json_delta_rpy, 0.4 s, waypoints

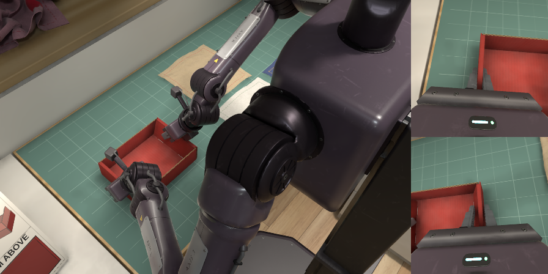R 479 8 41, 56 9 -82, 0 -99 -11, 21. L 464 224 25, 59 1 -81, 0 -100 -2, 9. Base. Camera -75 503 979, 39 -47 -79, -74 -67 3

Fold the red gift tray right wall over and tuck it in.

{"right": {"position": {"x": -0.6, "y": -3.9, "z": -7.9}, "rotation": {"roll": -4.1, "pitch": -1.9, "yaw": 0.1}, "grip": 0.10}, "left": {"position": {"x": 0.9, "y": 0.1, "z": -1.6}, "rotation": {"roll": 0.6, "pitch": -1.0, "yaw": 0.0}, "grip": 0.02}}
